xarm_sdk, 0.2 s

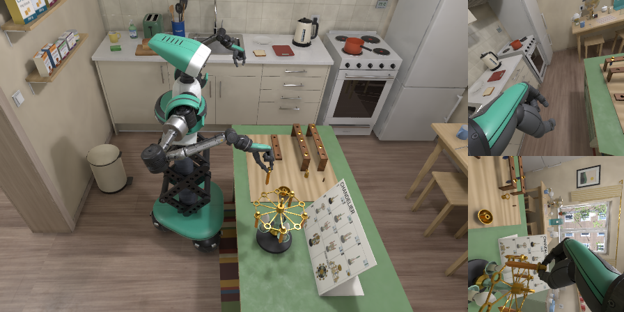R 409 -505 351, 41 -56 -72, 86 49 11, 1, tips 16 35 124, 17 58 125, 6 45 63, -10 43 56, -22 41 51. L 327 405 380, 13 -23 -97, -87 -50 0, 16, tips 15 -25 124, 15 -69 126, 6 -43 74, -10 -40 66, -22 -39 59. Base. Camera 193 -1431 1278, 5 73 -68, 100 -3 4
right.set_servo_cartesian([408.9, -504.9, 351.3, 171.6, 43.0, 113.9])
right.set_gripper_position(11)
right.move_thumb(15.7, 35.4, 124.2)
right.move_index(16.5, 57.9, 125.5)
right.move_middle(6.5, 45.3, 62.9)
right.move_ring(-9.8, 43.1, 56.0)
right.move_little(-21.6, 41.5, 50.6)
left.set_servo_cartesian([326.9, 404.6, 379.5, 180.0, -15.1, -60.0])
left.set_gripper_position(141)
left.move_thumb(15.5, -25.1, 124.2)
left.move_index(15.4, -69.0, 125.7)
left.move_middle(5.8, -43.1, 74.4)
left.move_ring(-10.0, -40.1, 66.1)
left.move_little(-21.6, -39.4, 59.3)
base.move(0.0, 0.0, 0.0)

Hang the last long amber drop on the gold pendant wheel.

right.set_servo_cartesian([400.4, -533.7, 353.6, 171.4, 43.1, 113.5])
right.set_gripper_position(2)
right.move_thumb(17.8, 51.9, 118.2)
right.move_index(18.9, 41.6, 119.2)
right.move_ring(-9.9, 43.4, 55.9)
right.move_little(-21.1, 41.2, 50.8)
left.set_servo_cartesian([327.0, 404.6, 379.8, 180.0, -15.1, -60.0])
left.set_gripper_position(143)
left.move_thumb(15.2, -24.5, 124.2)
left.move_index(14.7, -68.9, 125.2)
left.move_middle(5.7, -43.2, 74.6)
left.move_ring(-10.1, -40.0, 66.1)
left.move_little(-21.5, -39.5, 59.4)
base.move(0.0, -0.1, 0.0)
